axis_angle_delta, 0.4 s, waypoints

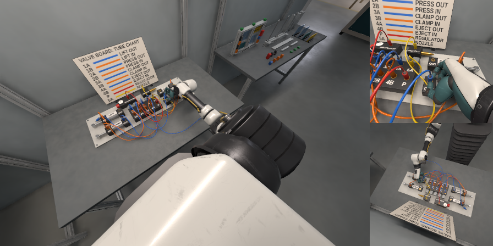R 529 -360 42, 19 50 -84, 94 -34 1, 2, tips 19 34 106, 19 58 108, 7 45 63, -10 43 56, -22 42 51. Base. Head -45 60. Camera 34 -50 695, 35 -35 -87, -71 -71 0

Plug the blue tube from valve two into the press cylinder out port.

position: 0.0 0.0 0.3; rotation: 0.63 0.78 0.02 1.2; gripper: 0.8; thumb: -0.1 -0.4 0.1; index: -0.1 0.7 0.0; middle: 0.0 -0.1 1.1; ring: 0.1 -0.3 0.8; little: 0.0 -0.2 0.5
base: 0.0 0.0 0.0
